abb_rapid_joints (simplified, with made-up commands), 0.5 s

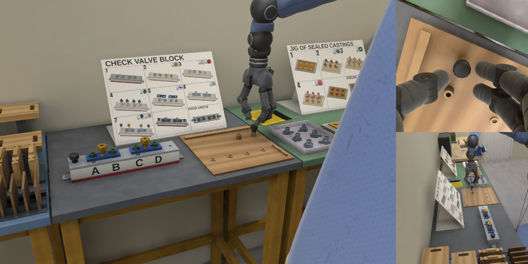R joints 129 56 -134 123 -70 12 -26, 620 -381 84, 0 0 -100, -100 6 0, 29, tips 0 -27 176, 15 25 178, -15 25 178. Torso joints 639. Camera -52 579 520, 65 -65 -39, -71 -70 0
MoveAbsJ [129.3,55.9,-134.4,123.2,-70.1,11.5,-25.6], v10, fine, tool0;
g_MoveTo 29.0;
Set_thumb [0.0,-26.5,176.5];
Set_index [15.2,24.9,177.8];
Set_middle [-15.2,25.0,178.3];
Set_torso [639.2];

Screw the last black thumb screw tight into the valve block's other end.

MoveAbsJ [124.4,56.9,-131.7,122.7,-70.5,8.1,-26.9], v60, fine, tool0;
g_MoveTo 18.9;
Set_thumb [0.0,-21.5,176.5];
Set_index [15.2,20.9,177.8];
Set_middle [-15.2,19.0,178.3];
Set_torso [640.3];
